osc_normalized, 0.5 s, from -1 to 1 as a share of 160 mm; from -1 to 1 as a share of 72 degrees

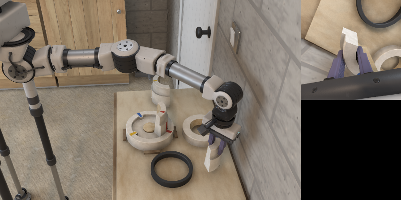R 922 -6 141, -5 2 -100, -93 37 5, 25. Base. Camera 955 -824 971, -23 75 -62, 96 30 0

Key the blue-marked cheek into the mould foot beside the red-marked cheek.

[-0.128, 0.088, 0.122, -0.002, 0.001, 0.126, 0.99, 0.000, 0.000, 0.000]
